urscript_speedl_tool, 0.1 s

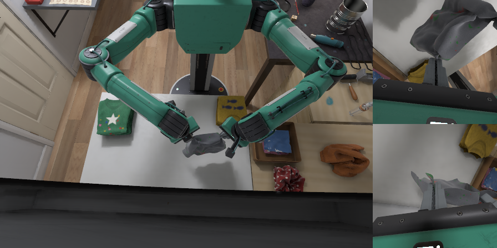R 4 705 237, 23 96 17, 84 -28 46, 3. L 150 707 232, -22 95 20, -71 -30 64, 2. Base. Camera 970, -1 93 37, 100 1 0

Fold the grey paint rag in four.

speedl(in_tool([0.132, -0.038, -0.019, -0.04, 0.09, 0.00]), a=5) # right
rq_move(255) # right
speedl(in_tool([0.003, 0.138, 0.030, -0.04, -0.08, 0.01]), a=5) # left
rq_move(253) # left
set_base([0.000, 0.000, 0.00])
